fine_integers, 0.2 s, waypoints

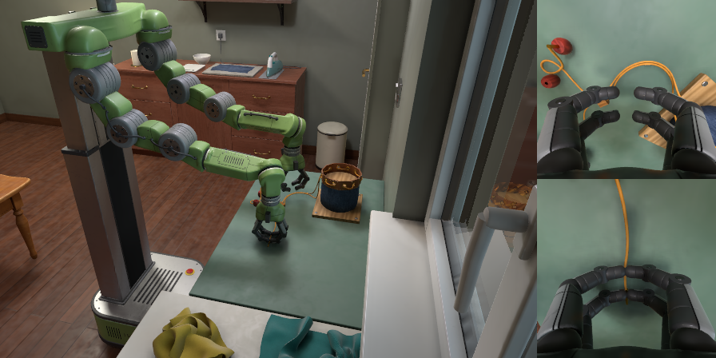R 640 -204 799, 0 0 -100, 100 5 0, 0, tips 19 -8 131, 18 5 131, -18 8 131, -18 -8 131. L 656 46 855, 1 -1 -100, 84 54 0, 17, tips 19 16 131, 18 -17 131, -18 -16 130, -18 16 130. Base. Camera 902 -1251 1638, -22 84 -49, 97 25 0
64011,-20366,79938,21675,22683,31,0,1859,-761,13111,1842,521,13116,-1842,751,13090,-1842,-785,13075,65642,4602,85474,15048,27479,-24,1689,1865,1625,13066,1842,-1664,13066,-1842,-1634,13038,-1842,1610,13038,0,0,0

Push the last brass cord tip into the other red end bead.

64105,-20435,80737,21688,22690,58,0,1858,188,12464,1842,-923,12167,-1842,-697,12186,-1842,665,12170,65637,4602,85489,15046,27478,-23,1655,1865,1629,13059,1842,-1671,13059,-1842,-1637,13030,-1842,1528,13036,-8,10,1
